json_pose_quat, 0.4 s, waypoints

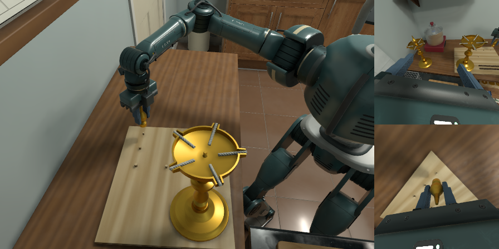R 477 -428 106, 0 -3 -100, -97 -26 1, 29. L 385 218 419, 82 -44 -37, -56 -74 -37, 110. Base. Camera 740 126 667, -45 -55 -70, -79 62 1
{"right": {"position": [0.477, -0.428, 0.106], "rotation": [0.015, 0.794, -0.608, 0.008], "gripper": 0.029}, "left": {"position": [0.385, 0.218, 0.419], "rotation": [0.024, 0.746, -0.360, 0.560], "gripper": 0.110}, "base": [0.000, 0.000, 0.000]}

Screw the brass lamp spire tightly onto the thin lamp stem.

{"right": {"position": [0.478, -0.373, 0.181], "rotation": [0.019, 0.963, -0.264, 0.050], "gripper": 0.000}}
